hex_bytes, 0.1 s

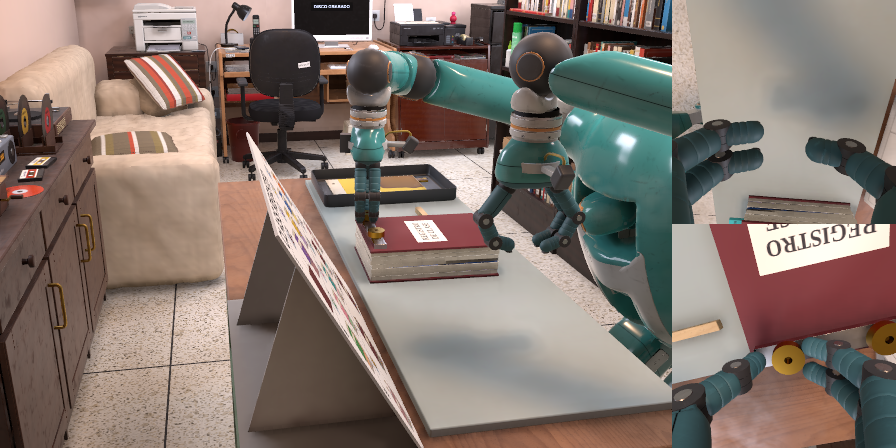R 52 392 1151, 0 100 1, -2 1 -100, 29, tips 0 -24 145, 12 23 146, -12 23 146. L 241 341 841, 1 100 -1, -98 1 -18, 30, tips 0 24 129, 12 -23 131, -12 -23 130. Base. Camera 488, 0 34 94, 100 0 0

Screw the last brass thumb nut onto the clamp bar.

7FB8027FD7F07FF556C3E800800800800800800800800800800800800800800800C31800800800800800800800800800800800800
